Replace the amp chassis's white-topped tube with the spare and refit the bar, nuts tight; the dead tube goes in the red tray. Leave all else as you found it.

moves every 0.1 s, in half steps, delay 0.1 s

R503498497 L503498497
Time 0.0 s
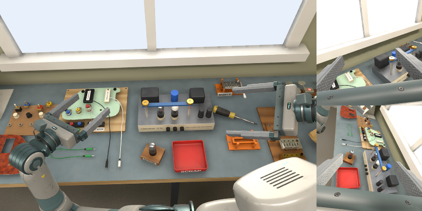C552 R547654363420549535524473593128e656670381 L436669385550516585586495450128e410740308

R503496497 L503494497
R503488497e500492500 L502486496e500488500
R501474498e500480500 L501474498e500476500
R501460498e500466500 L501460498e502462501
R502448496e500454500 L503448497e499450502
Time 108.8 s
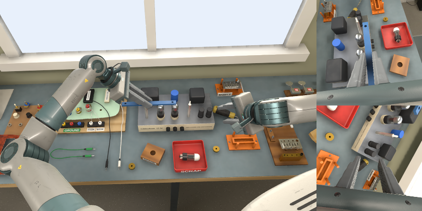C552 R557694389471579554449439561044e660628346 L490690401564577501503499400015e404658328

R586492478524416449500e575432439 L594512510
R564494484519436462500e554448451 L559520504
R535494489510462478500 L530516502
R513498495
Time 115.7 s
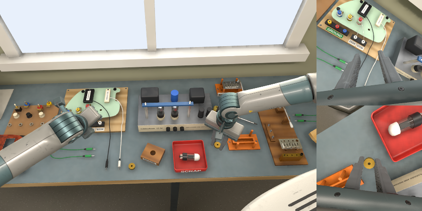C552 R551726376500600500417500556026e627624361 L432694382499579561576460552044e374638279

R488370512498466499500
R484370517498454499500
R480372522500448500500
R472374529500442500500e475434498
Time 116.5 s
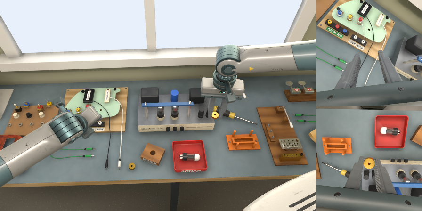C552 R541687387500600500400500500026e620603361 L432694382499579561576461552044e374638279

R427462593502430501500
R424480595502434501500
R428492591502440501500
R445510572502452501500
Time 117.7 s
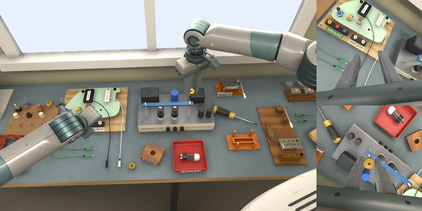C552 R524686409500600500414500449026e596610365 L432694382499579561576460552044e374638279

R502530496
R503546497
R503550497
R503546497
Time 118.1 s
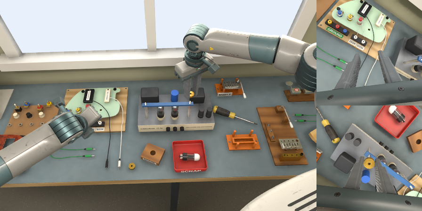C552 R524692409500600499414500450026e596614365 L432694382499579561576461552044e374638279

R502540496
R502532496
R502528496
R503520497
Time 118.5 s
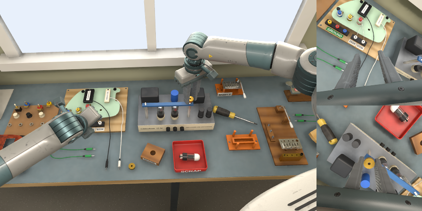C552 R524698409500600500414500450026e596617365 L432694382499579561576460552044e374638279

hold
R503504499
hold
hold
hold
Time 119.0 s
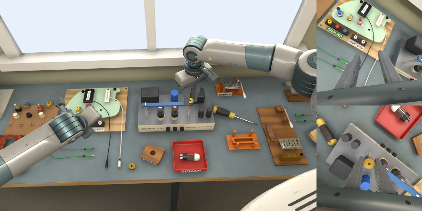C552 R524700409500600500414500450026e596618365 L432693382499579561576460552044e374638279

R501500498502506501500
R501500498502544501500
R501500498500588500500e492494499
R501500498500622500500
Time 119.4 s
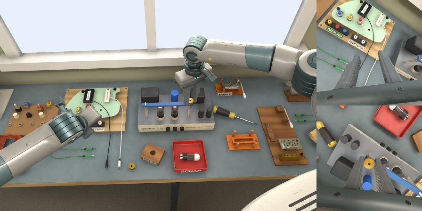C552 R524700409500600500406500467026e596618365 L432693382499579561576460552044e374638279

R501500498500638500500
R501500498500642500500
R501500498500642500500
R501500498500642500500e490488498
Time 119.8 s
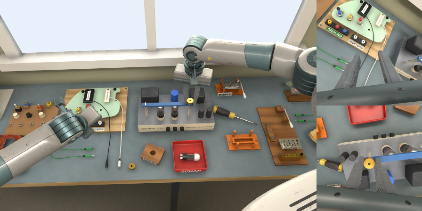C552 R524700409500600500410500544026e595616365 L432694382499579561576460552044e374638279

R501500498500642500500
R503500499500642500500
R503500499500642500500
R503500499500642500500
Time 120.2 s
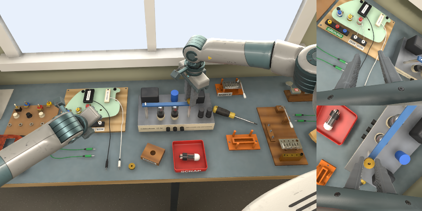C552 R523700409500600500470500595026e594613365 L432694382499579561576460552044e374638279

R503500499500642500500
R502500496500642500500e486484498
R502500496500642500500
R502500496500642500500
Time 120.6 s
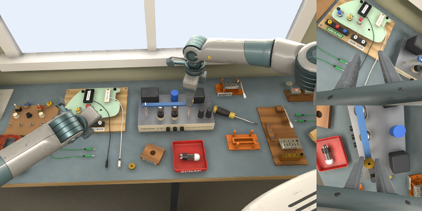C552 R523700409500600500549500587026e593610365 L432694382499579561576461552044e374638279

R502500496500640500500
R502500496500640500500
R502500496500642500500e480480496
R502500496500642500500
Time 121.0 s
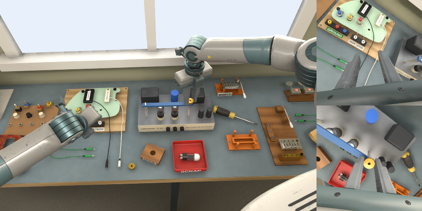C552 R524700409500600500597500526026e592607364 L432694382499579561576460552044e374638279

R502500496500642500500
R502500496500642500500
R502500496500642500500
R502500496500642500500
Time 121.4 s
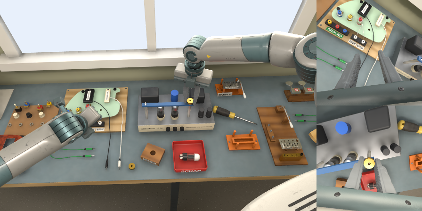C552 R524700409500600500585500448026e590603363 L432694382499579561576460552044e374638279

R502500496500642500500
R502500496500642500500
R500500496500634500500e471480492
R499500497500596500500
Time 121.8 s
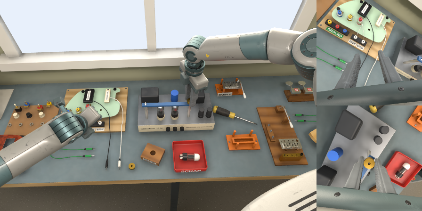C552 R524700409500600500521500402026e587598362 L432694382499579561576461552044e374638279

R499500497500554500500
hold
hold
hold
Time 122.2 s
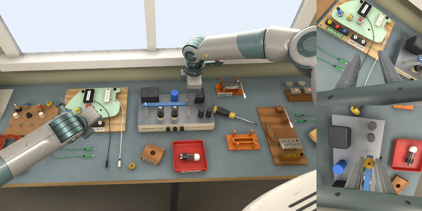C552 R524700409500600500498500400026e585597361 L432693382499579561576461552044e374638279

hold
R501500498499498502510
hold
hold
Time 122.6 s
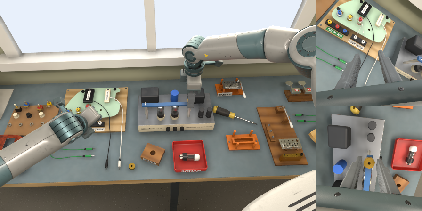C552 R523701409500600500498500400036e585597361 L432694382499579561576460552044e374638279

hold
R503496497500474500500
R502496496500432500500
R502498496500390500500
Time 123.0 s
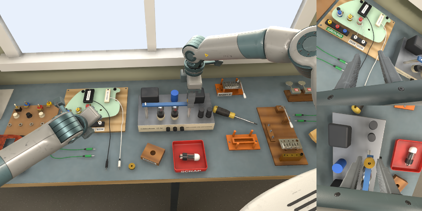C552 R523700409500600500511500401036e586598362 L432693382499579561576460552044e374638279

R503498497502366501500
R503498499502358501500
R503498497500356500500
R501498498500356500500
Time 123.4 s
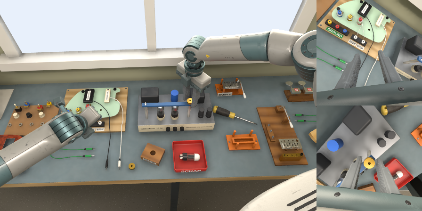C552 R523700409500600500578500437036e589602363 L432694382499579561576460552044e374638279

R502498496500356500500e508528506
R501498498500356500500
R503498497500354500500
R503498497500354500500
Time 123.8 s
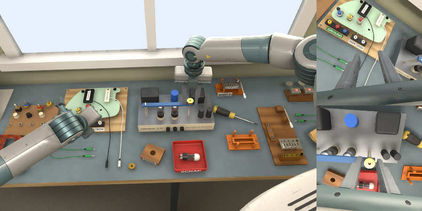C552 R523700409500600500599500514036e591607364 L432694382499579561576460552044e374638279

R503498497499354502500
R503498499499356502500
R503498499500356500500
R501498498502356501500e498520504
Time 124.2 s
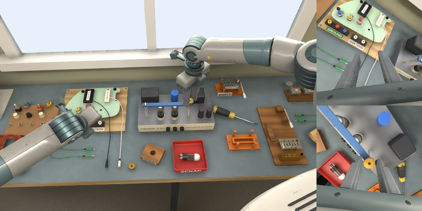C552 R524700409500600500556500583036e593611365 L432694382499579561576461552044e374638279

R502498496500354500500
R502498496500354500500
R502498496500356500500
R503498497500356500500
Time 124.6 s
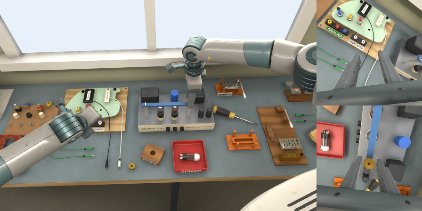C552 R523700409500600500477500597036e594613365 L432694382499579561576460552044e374638279

R503498499500356500500
R503498499500354500500e497514501
R503498499500354500500
R503498497500356500500
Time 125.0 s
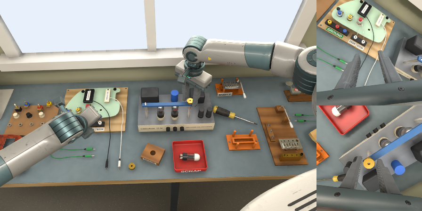C552 R523700409500600500413500549036e595615365 L432693382499579561576460552044e374638279

R502498496500356500500
R502498496500356500500
R502498496500354500500
R503498497500380500500
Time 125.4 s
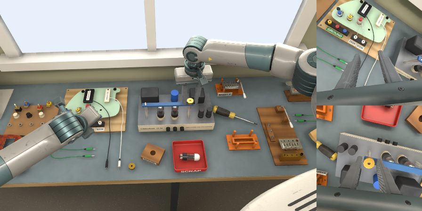C552 R524700409500600500405500469036e596618365 L432694382499579561576460552044e374638279

R501498498500424500500
R503498499
hold
R502498496500498500464
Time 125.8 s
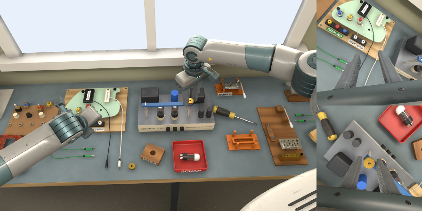C552 R524700409500600500420500440036e596619365 L432694382499579561576460552044e374638279

hold
R502498496
hold
R502498496500524500500
R502498496500568500500
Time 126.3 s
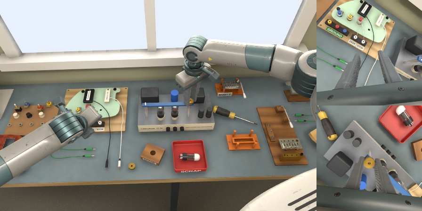C552 R524700409500600500420500440026e596619365 L432694382499579561576460552044e374638279

R502498496500610500500e489492500
R502498496500634500500
R502498496500642500500
R502498496500644500500
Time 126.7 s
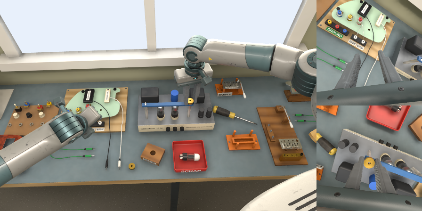C552 R524700409500600500400500495026e596617365 L432693382499579561576460552044e374638279

R502498496500646500500
R502498496500646500500e487488499
R502498496500646500500
R502498496500644500500
